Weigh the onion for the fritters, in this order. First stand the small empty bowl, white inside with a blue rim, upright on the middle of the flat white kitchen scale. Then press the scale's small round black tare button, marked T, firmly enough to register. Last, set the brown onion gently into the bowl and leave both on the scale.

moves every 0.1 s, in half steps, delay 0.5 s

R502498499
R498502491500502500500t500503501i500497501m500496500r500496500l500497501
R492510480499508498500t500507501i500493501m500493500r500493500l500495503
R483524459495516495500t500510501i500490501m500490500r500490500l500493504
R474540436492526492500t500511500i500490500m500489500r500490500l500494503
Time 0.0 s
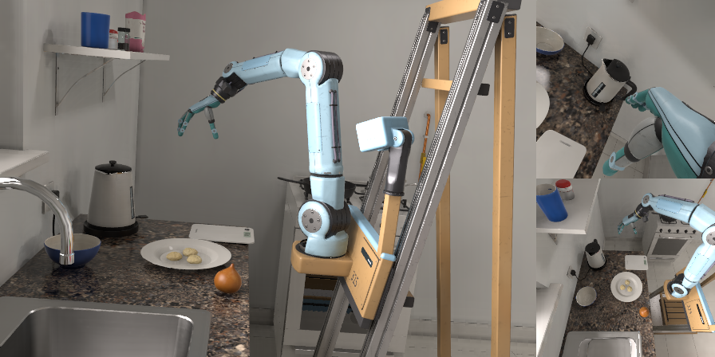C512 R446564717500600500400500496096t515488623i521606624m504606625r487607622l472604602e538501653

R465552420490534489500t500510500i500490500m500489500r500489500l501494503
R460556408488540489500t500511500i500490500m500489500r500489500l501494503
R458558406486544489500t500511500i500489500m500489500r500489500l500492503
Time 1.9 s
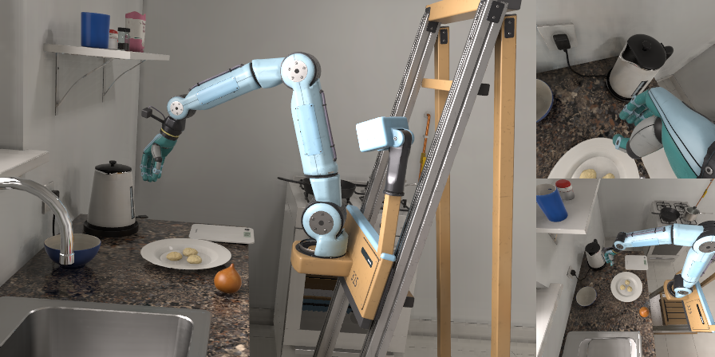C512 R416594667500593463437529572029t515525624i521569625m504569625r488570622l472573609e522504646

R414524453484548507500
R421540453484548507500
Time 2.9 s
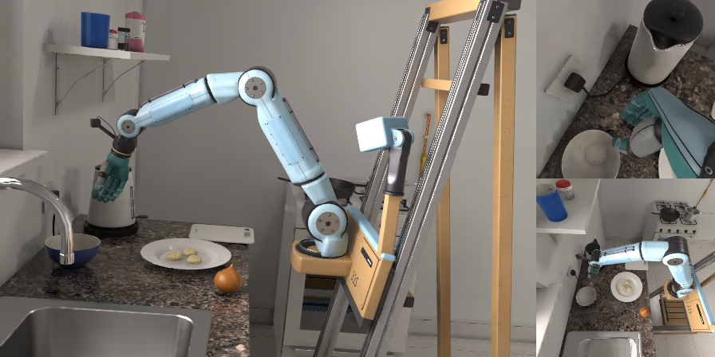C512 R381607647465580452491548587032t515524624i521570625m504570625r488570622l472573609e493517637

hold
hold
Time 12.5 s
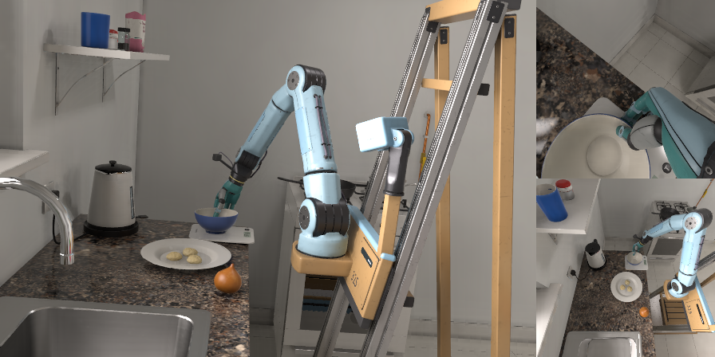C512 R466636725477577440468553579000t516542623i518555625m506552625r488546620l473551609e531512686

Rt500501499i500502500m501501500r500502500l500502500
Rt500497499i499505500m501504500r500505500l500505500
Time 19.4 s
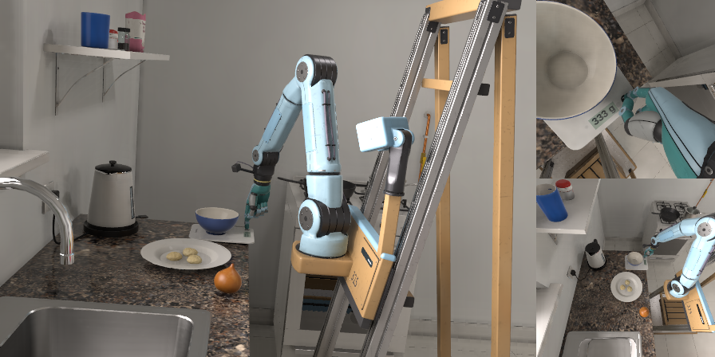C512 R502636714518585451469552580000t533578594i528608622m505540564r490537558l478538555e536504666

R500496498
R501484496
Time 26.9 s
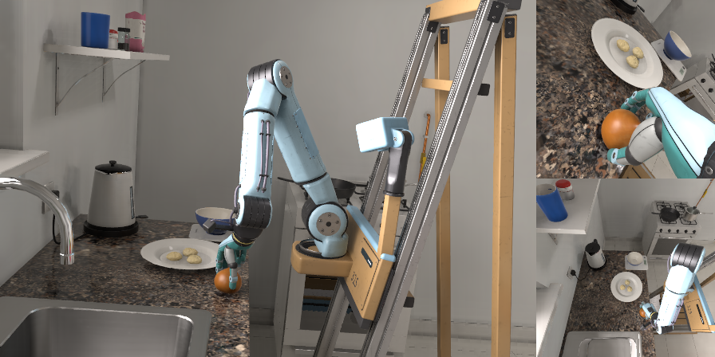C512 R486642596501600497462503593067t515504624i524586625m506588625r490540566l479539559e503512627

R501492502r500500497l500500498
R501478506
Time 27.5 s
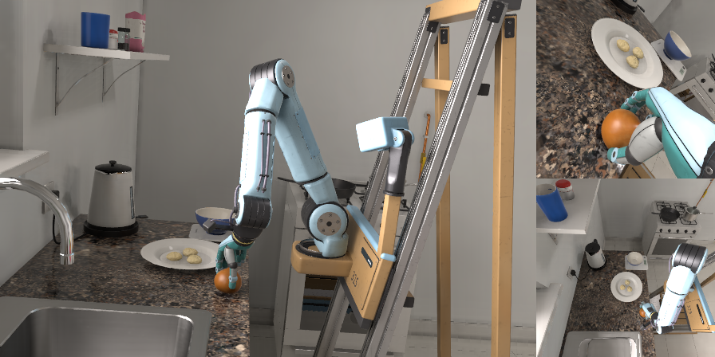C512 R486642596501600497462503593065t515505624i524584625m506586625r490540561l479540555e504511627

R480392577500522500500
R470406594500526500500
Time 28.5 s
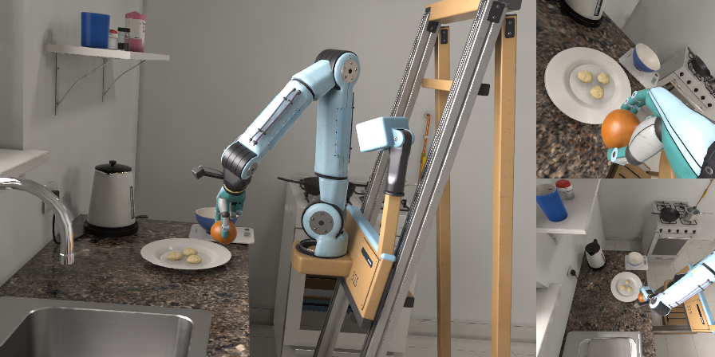C512 R478614619501600496482504598065t515505624i524584625m506586625r490541557l478541551e548500633

R491498644502530500500
R495498643502530500500
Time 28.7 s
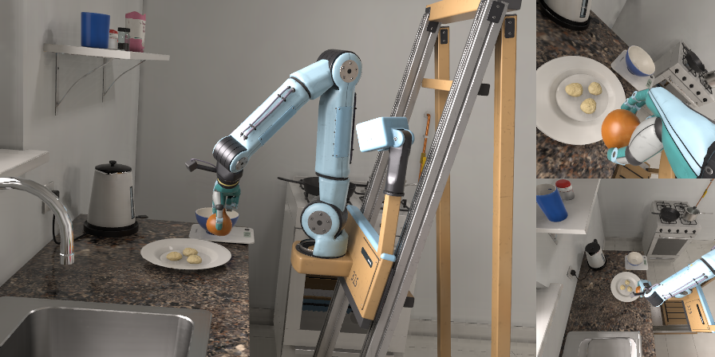C512 R474612630501600496491504599065t515505624i524584625m506586625r490542556l478541551e548500634

R498500641502528500500
R499500642502528500500
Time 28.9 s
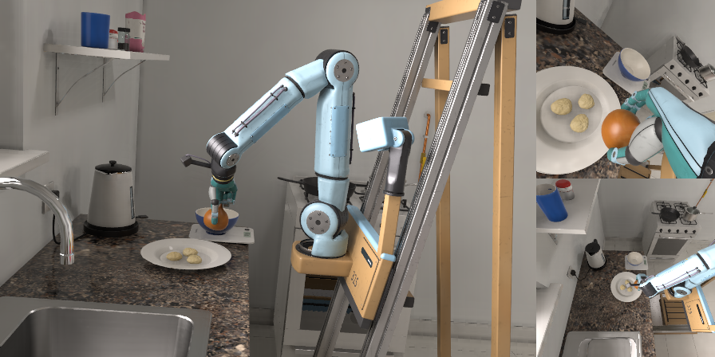C512 R471612642501600496499504600065t515505624i524584625m506586625r490543556l478541551e546500635

R499500642502526500500
R500502640502526500500
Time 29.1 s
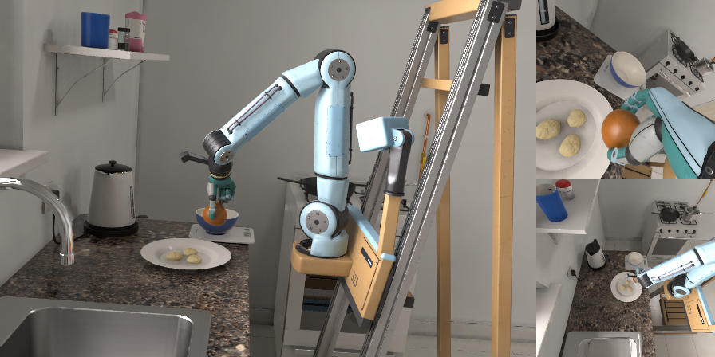C512 R470612654500600496508504600065t515505624i524584625m506586625r490543556l478541551e544500637

R501508628502522500500
R499514609502520500500e460512558
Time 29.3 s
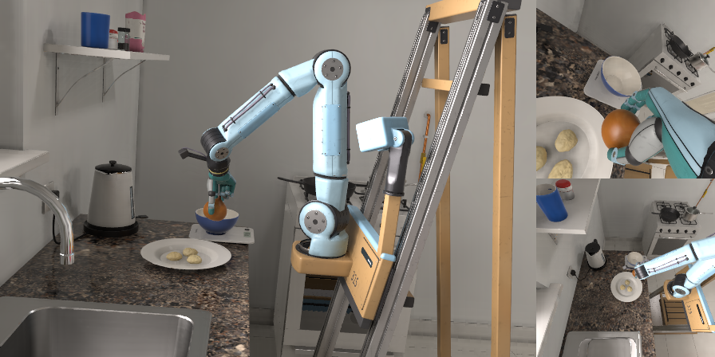C512 R469612669499600496519504598065t515505624i524584625m506586625r490543556l478541551e541500641

R499520584502514500500
R498522559502510500500
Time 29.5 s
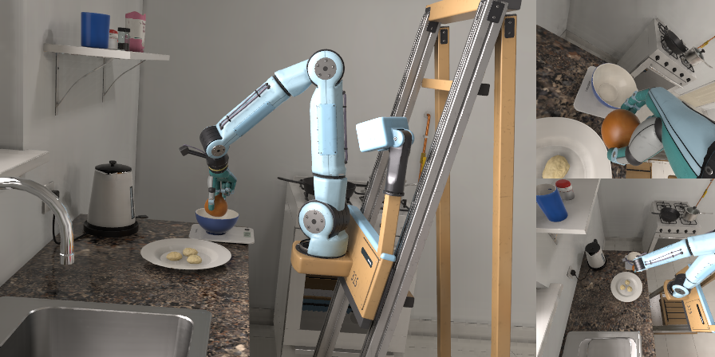C512 R469612678499600496525504597065t515505624i524584625m506586625r490543556l478541551e539500642

R498518534500506500500
R498510516
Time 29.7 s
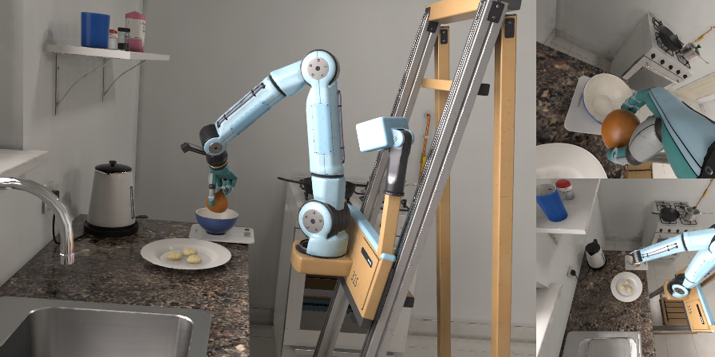C512 R468613689499600496532504595065t515505624i524584625m506586625r490543556l478541551e536501646

hold
hold
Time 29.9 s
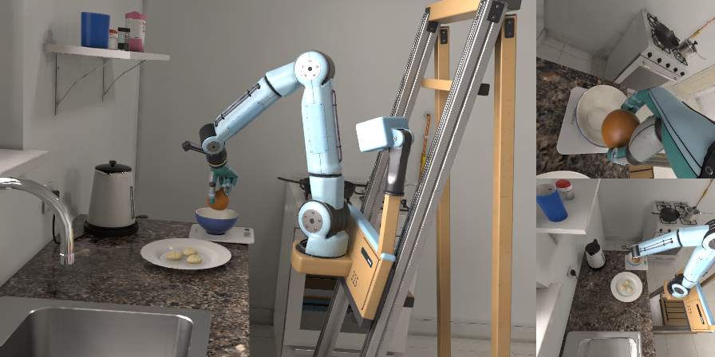C512 R468614701499600496539504592065t515505624i524584625m506586625r490543556l478541551e531502653

hold
R502510499
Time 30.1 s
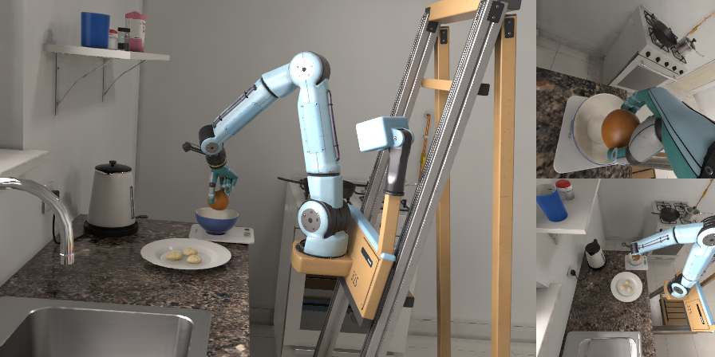C512 R468616705499600497541504591065t515505624i524584625m506586625r490543556l478541551e530503655

R502524499
R502546500
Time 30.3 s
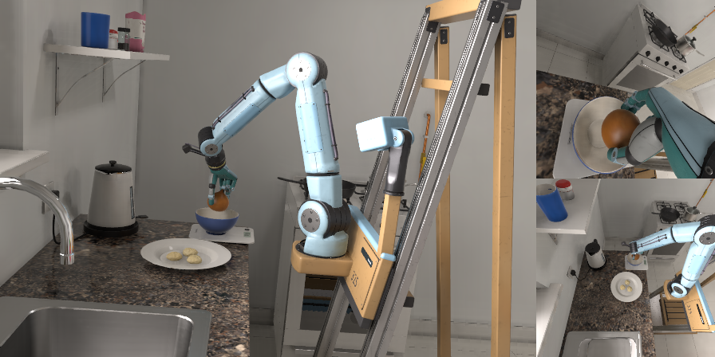C512 R468617708499600496542504591065t515505624i524584625m506586625r490543556l478541551e528503657

R502558500
R502564499
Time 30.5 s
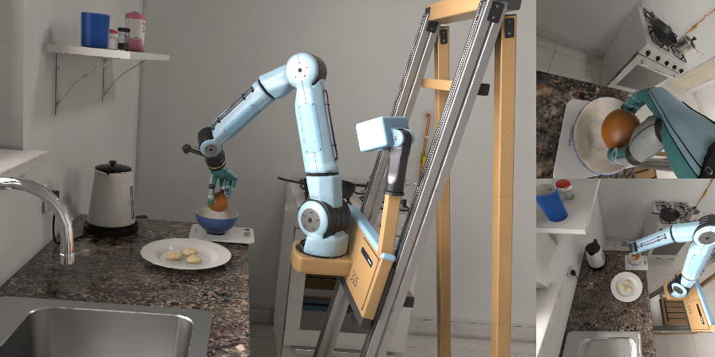C512 R468617708499600496542504591065t515505624i524584625m506585625r490543556l478541551e528504657

R502558499
R502544499
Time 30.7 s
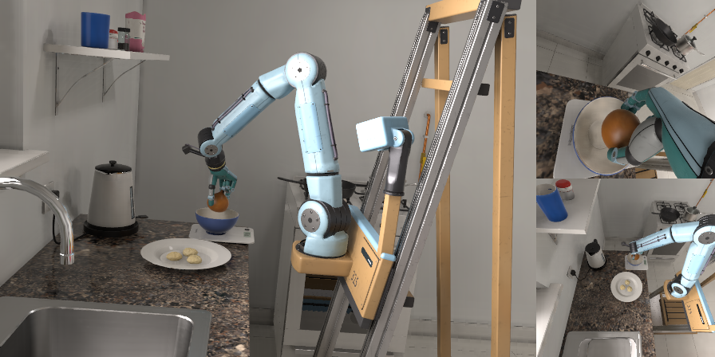C512 R468618708499600497542504591065t515505624i524584625m506585625r490543556l478541551e528504657

R500532498
R502520499
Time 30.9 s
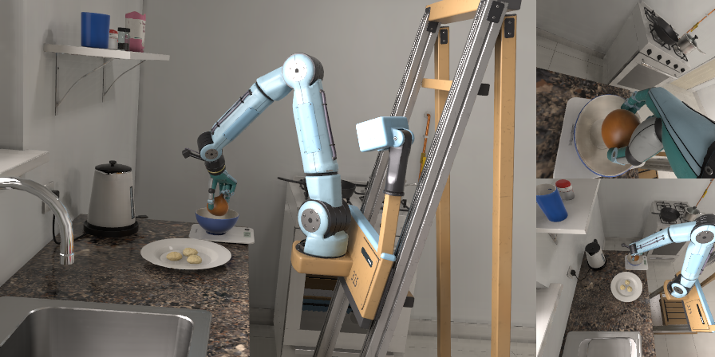C512 R468622708499600497542504591065t515505624i524584625m506586625r490543556l478541551e526504659

R502516499t501518499i499492500m500491499
Rt500506500i499497500m500497500
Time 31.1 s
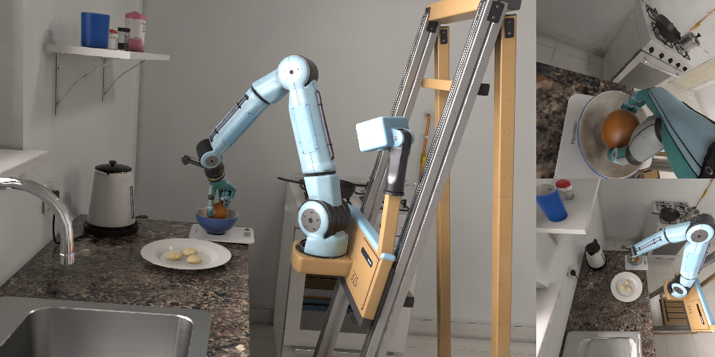C512 R468628708499600496542504591065t515505624i524584625m506585625r490543556l478541551e522506661

R502504499t500499500i500501500m500501500
hold
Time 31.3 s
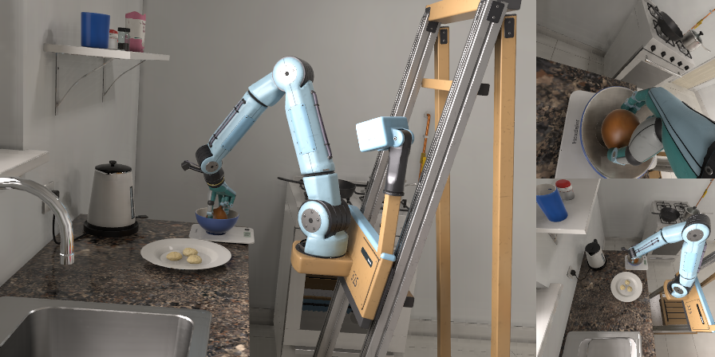C512 R468632708499600496542504591065t515505624i524584625m506586625r490543556l478541551e519507663

Ri500501500m500501500
Rt500499500i500501500m500501500
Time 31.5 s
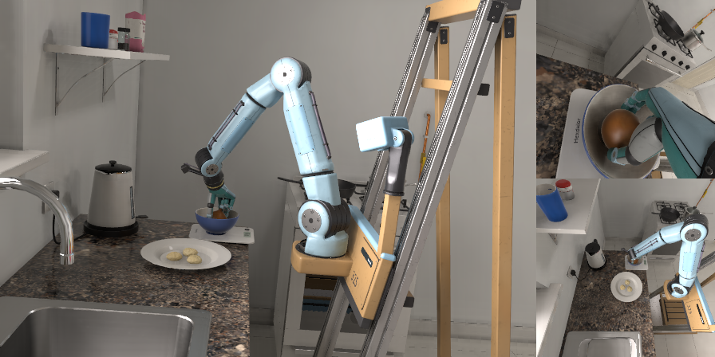C512 R468634708499600496542504591065t515505624i524584625m506586625r490543556l478541551e518508664

Rt500497500i500503500m500503500
Rt500495500i500507500m500505500r500498502l500499502
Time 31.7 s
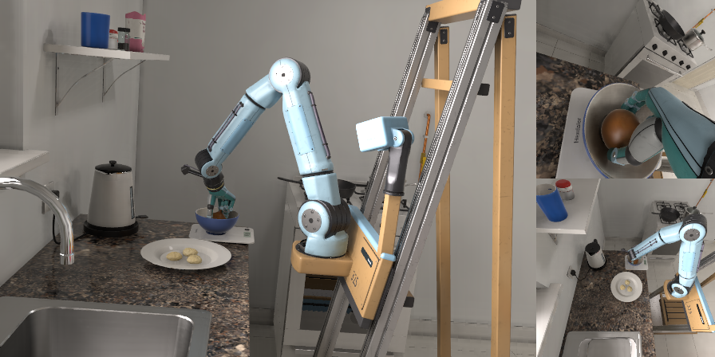C512 R468635708499600497542504591066t515505624i524585625m506586625r490543556l478541551e517508665

Rt500497500i500506500r500499504l500499503
R500496500t499500500r500497505l501498506
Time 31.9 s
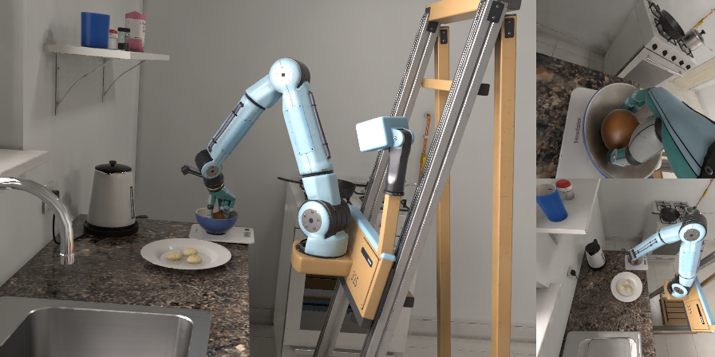C512 R468635708499600497542504591068t515503624i524586625m506587625r490543556l478541551e517508665

R500488500t500502500r500499506l500500504
R500474500r500500504l500500502
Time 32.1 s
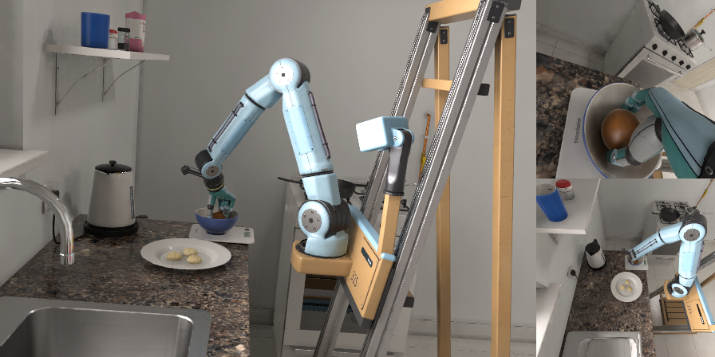C512 R468635708499600497542504591070t515503624i524587625m506588625r490543556l478541551e517508665

R502454499t500501500r500500504l500500502
R502434499
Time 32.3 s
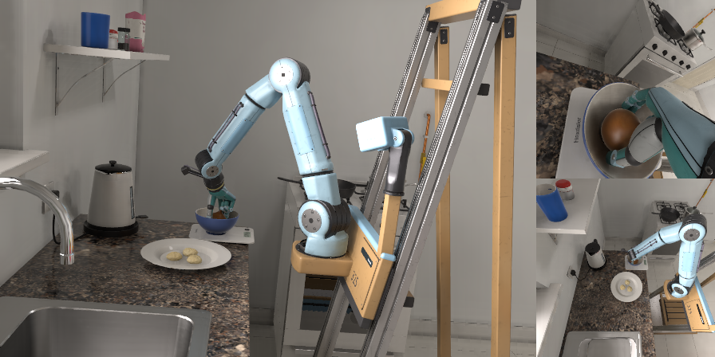C512 R468635708499600497542504591077t515500624i524591625m506591625r490542557l478541552e517508665

R502412499
R503396497t500499500i500501500m500502500r500500501l500500502
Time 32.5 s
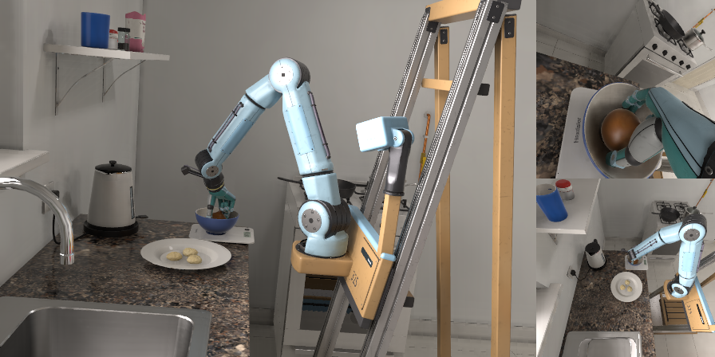C512 R468635708499600496542504591078t515500624i524593625m506592625r490540561l479540556e517508665

R513384489t500495500i500505500m500505500
R523384479t500492500i500508500m500508500
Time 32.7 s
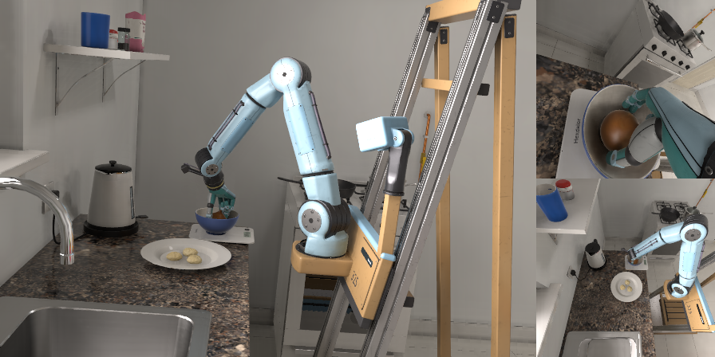C512 R468633708499600497542504591077t515501624i524593625m506592625r490541563l478540556e518508664

R538394468t500490499i499507500m500510500l501499501
R548412462t500492499i499505500m500509500
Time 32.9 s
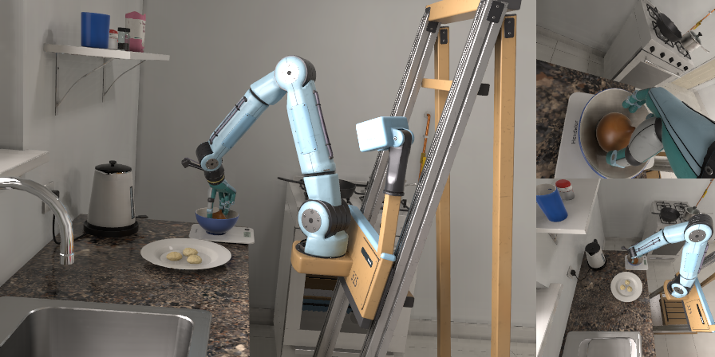C512 R468627708499600497542504591077t515501624i524593625m506592625r490540565l478540558e521506662

R546436463t500495499i500505499
R538456470500500500500
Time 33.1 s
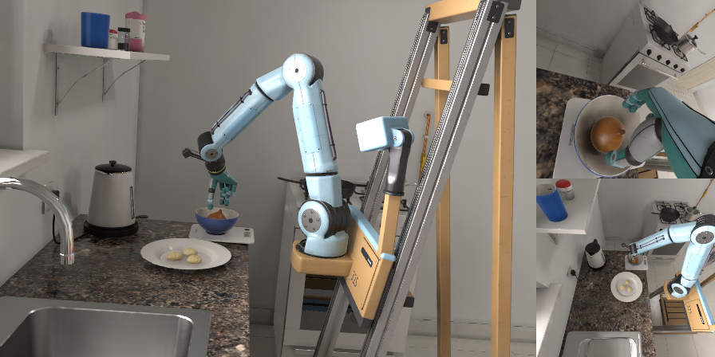C512 R468619708499600497542504591078t515500624i524593625m506593625r490540565l478540559e526504658

hold
R511488490
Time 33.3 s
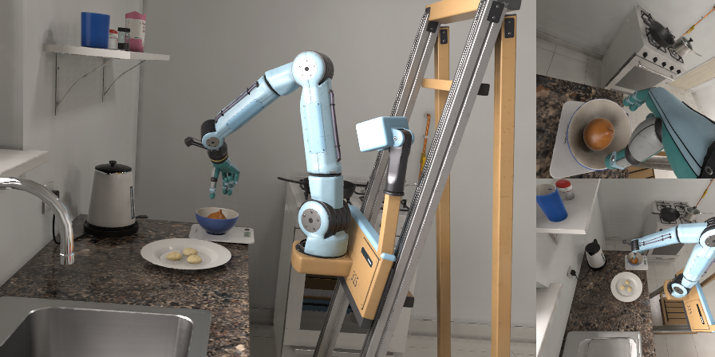C512 R470609706499600497542504591090t515494624i524600625m506599626r490540566l478540559e532502652

hold
R502498499
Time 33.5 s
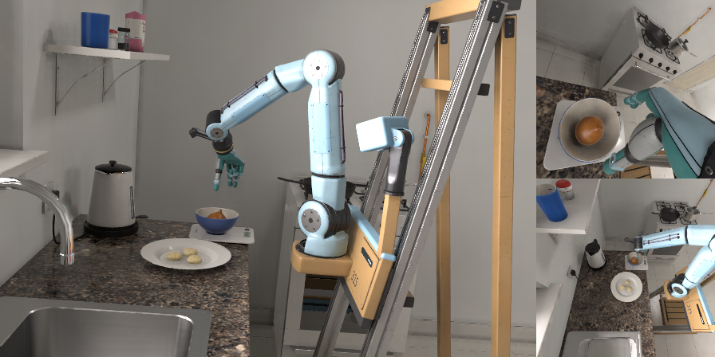C512 R474602703498600497542504591096t515489623i523603625m506605626r490540566l479539560e539500646

hold
hold
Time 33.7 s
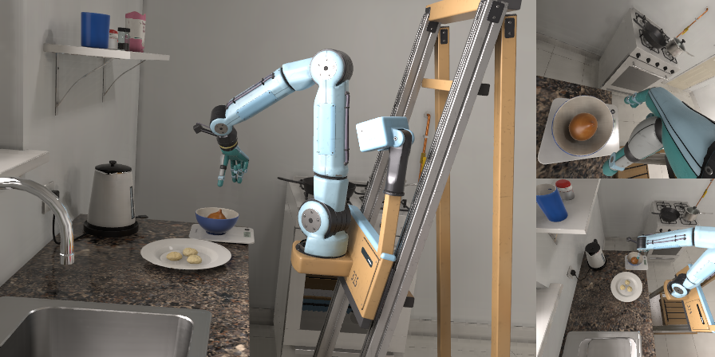C512 R477598700498600497542504591096t515488623i524604625m506606626r490540566l479539560e544500642

hold
hold
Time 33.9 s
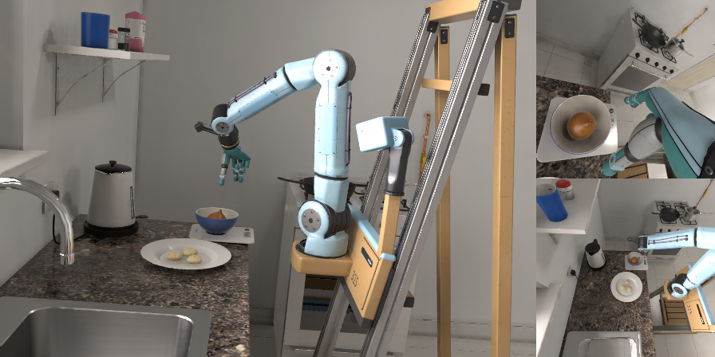C512 R477598700498600497542504591096t515488623i524604625m506606626r490540566l479539560e546500640

hold
hold
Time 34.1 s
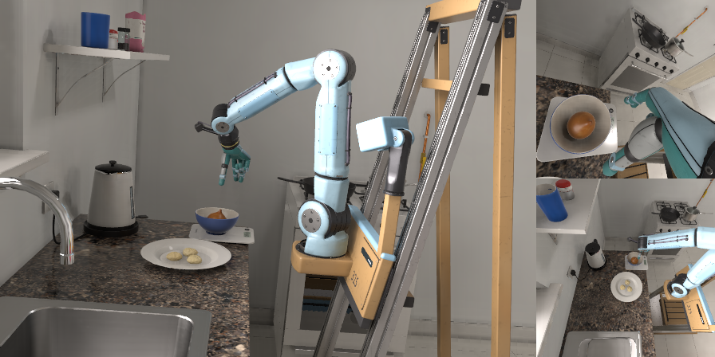C512 R477598700498600497542504591096t515488623i524604625m506606626r490540566l479539560e546500640

hold
hold
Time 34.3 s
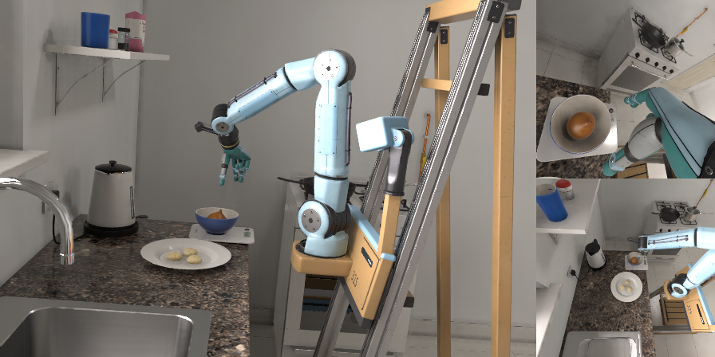C512 R478598700499600497542504591096t515488623i524604625m506606626r490540566l479539560e546500640

hold
hold
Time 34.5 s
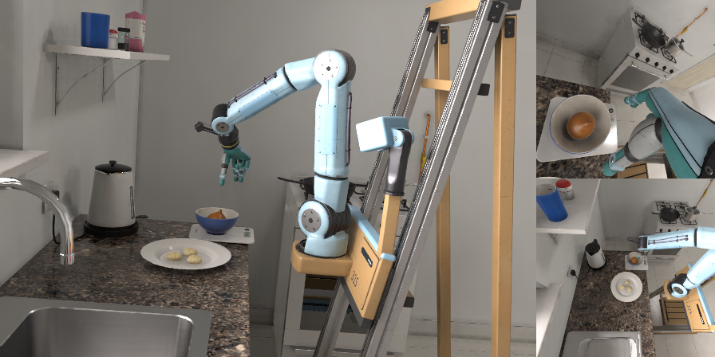C512 R478598700499600497542504591096t515488623i524604625m506606626r490540566l479539560e546500640

hold
hold
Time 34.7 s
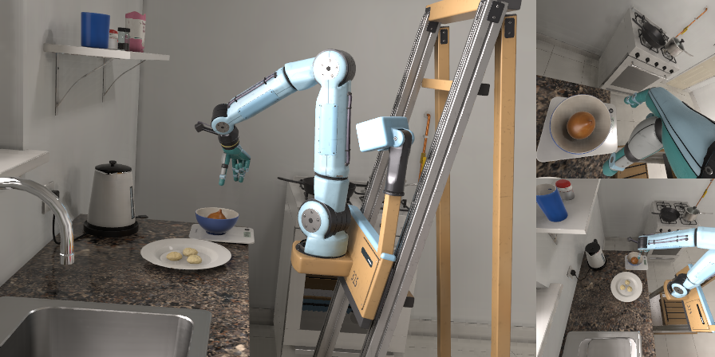C512 R478598700499600497542504591096t515488623i524604625m506606626r490540566l479539560e546500640

done
